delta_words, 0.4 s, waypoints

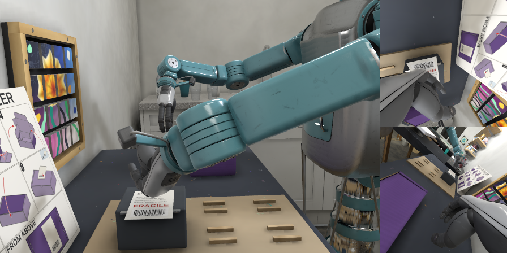R -77 195 1034, -1 100 0, -15 0 -99, 38, tips 15 20 124, 21 73 125, 4 73 125. L -104 150 533, -58 -17 79, 1 -98 -20, 21, tips 15 -21 124, 15 -72 125, 6 -43 75. Base. Camera 322, 0 18 98, 100 2 0

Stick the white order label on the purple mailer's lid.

R right 0 close 1t500500500i500500500m500500500 L right 55 down 40 near 95 tipnear 14 cw 8 tipright 2 open 1t500500500i499500500m500500500 B500500500
